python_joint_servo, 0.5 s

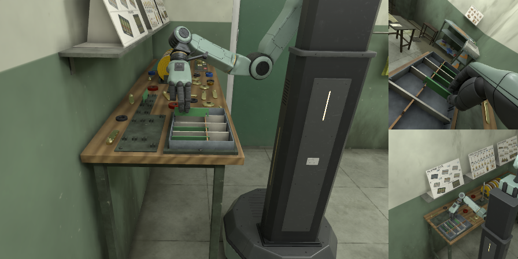R joints -102 26 89 41 -101 -65, -168 507 77, -6 0 -100, -100 0 6, 0, tips 20 46 148, 30 64 150, 9 64 149, -14 51 67. Torso joints 676. Base. Camera -1053 483 407, 90 -2 -43, -1 -100 2
arm.servo_j([-1.778, 0.453, 1.557, 0.709, -1.771, -1.132])
arm.gripper.move(0.000)
arm.move_thumb(0.020, 0.046, 0.148)
arm.move_index(0.030, 0.064, 0.150)
arm.move_middle(0.009, 0.064, 0.149)
arm.move_ring(-0.014, 0.051, 0.067)
torso.move(0.676)
base.move(0.000, 0.000, 0.000)

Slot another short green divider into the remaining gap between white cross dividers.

arm.servo_j([-1.759, 0.460, 1.512, 0.750, -1.766, -1.172])
arm.move_thumb(0.022, 0.064, 0.141)
arm.move_index(0.028, 0.055, 0.146)
arm.move_middle(0.008, 0.054, 0.145)
